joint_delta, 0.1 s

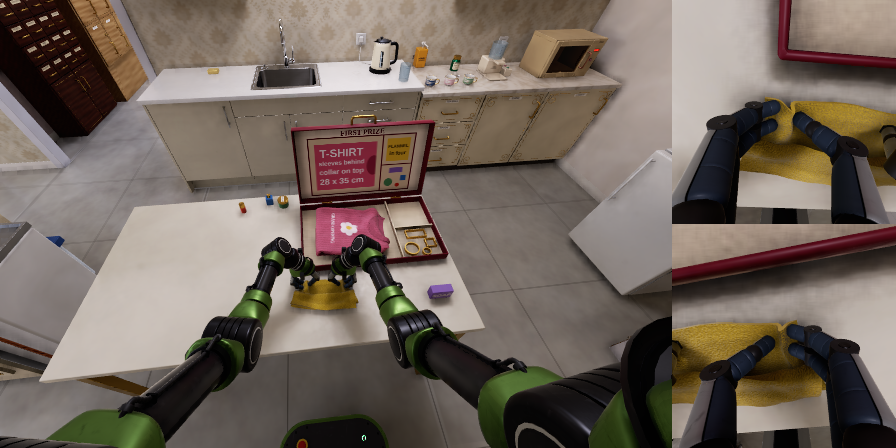R joints -7 26 51 41 -74 89, 605 -84 19, 0 0 -100, -5 -100 0, 13, tips 0 -19 145, 12 11 146, -12 11 146. L joints -9 30 44 42 -72 86, 616 62 19, 0 0 -100, -1 -100 0, 14, tips 0 18 145, 12 -12 146, -12 -14 146. Torso joints 734. Base. Head -6 49. Camera 111 -8 937, 65 -7 -75, -10 -100 0

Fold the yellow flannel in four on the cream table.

R495504488501508499497t500499500i500495500m500496500 L496504489501506500498t500501500i500504500m500504500 B500500500
